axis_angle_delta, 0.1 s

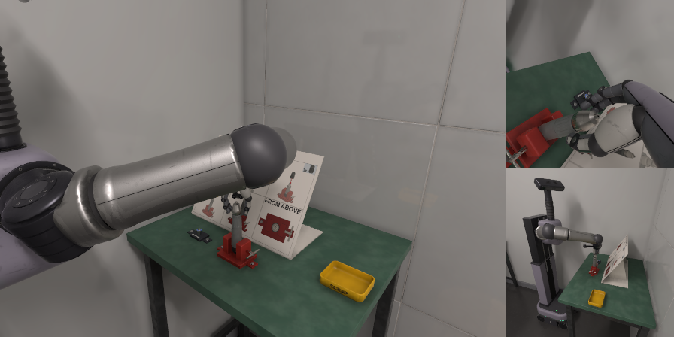R 481 -109 146, -1 -1 -100, -24 97 -1, 33, tips 13 16 105, 20 63 106, 5 62 105, -9 34 55. Camera -43 -605 509, 72 61 -32, 65 -76 1

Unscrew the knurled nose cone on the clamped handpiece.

position: -0.1 0.2 0.1; rotation: 0.02 -0.01 -1.00 27.0; gripper: 3.4; thumb: 0.0 0.0 0.0; index: 0.0 0.0 0.0; middle: 0.0 0.0 0.0; ring: 0.0 0.0 0.0
